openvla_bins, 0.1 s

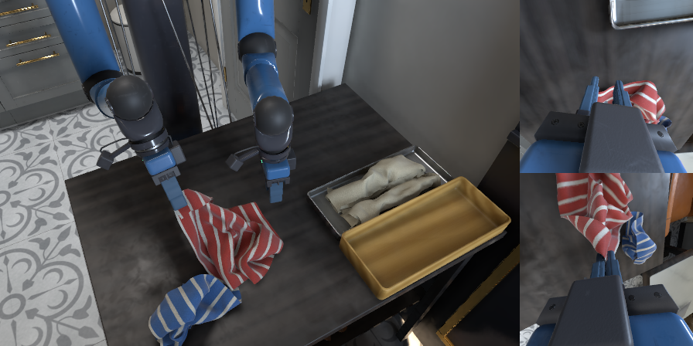R -163 55 794, 26 82 51, 39 39 -83, 6. L 32 42 925, 3 68 74, 20 72 -67, 28. Base. Camera 790, -1 -65 -76

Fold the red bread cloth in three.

128 128 128 128 128 128 17 123 133 130 130 129 133 85 128 128 128
